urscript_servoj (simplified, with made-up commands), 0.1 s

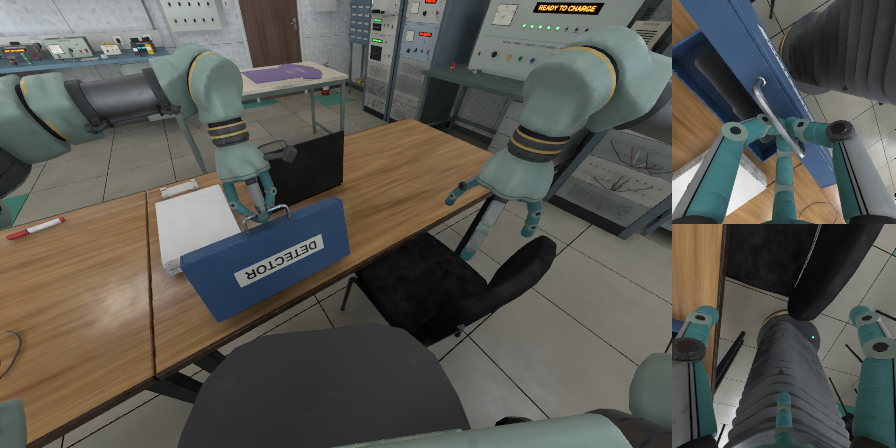R joints 114 64 -89 122 -116 129 -1, 372 -313 999, 0 0 -100, -96 -26 0, 142, tips 0 -82 146, 71 41 147, -71 41 147. L joints 109 30 -95 94 -94 112 -127, 452 105 987, -24 -14 -96, -86 -42 28, 0, tips 0 8 142, 5 -3 142, -5 -2 141. Torso joints 264. Base. Head -6 45. Camera 107 -9 1301, 70 -7 -71, -10 -99 0
right: servoj([1.9872, 1.1192, -1.5574, 2.1340, -2.0168, 2.2517, -0.0182])
right: rq_move(0)
right: set_thumb([0.000, -0.082, 0.146])
right: set_index([0.071, 0.041, 0.147])
right: set_middle([-0.071, 0.041, 0.147])
left: servoj([1.8981, 0.5243, -1.6637, 1.6354, -1.6443, 1.9614, -2.2127])
left: rq_move(255)
left: set_thumb([0.000, 0.008, 0.142])
left: set_index([0.005, -0.003, 0.142])
left: set_middle([-0.005, -0.002, 0.141])
set_torso([0.264])
set_base([0.000, 0.000, 0.0000])
set_head([-0.1048, 0.7843])

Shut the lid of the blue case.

right: servoj([1.9871, 1.1202, -1.5571, 2.1351, -2.0166, 2.2515, -0.0179])
right: set_thumb([0.000, -0.082, 0.147])
left: servoj([1.8740, 0.4975, -1.7445, 1.4037, -1.6745, 1.9857, -2.4504])
left: rq_move(221)
left: set_thumb([0.000, -0.010, 0.129])
left: set_index([-0.019, 0.011, 0.119])
left: set_middle([0.019, 0.011, 0.120])
